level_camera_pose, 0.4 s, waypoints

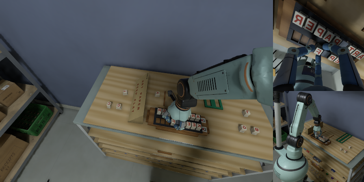R 181 573 268, 0 100 1, 98 0 -20, 27, tips 0 -19 145, 20 10 146, -20 11 146. Base. Camera 1489, 0 78 62, 100 0 0
R545643317500600501598500480027t500500500i500500500m500500500 B500500500

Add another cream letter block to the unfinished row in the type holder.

R549636317499600500598501481030t500496501
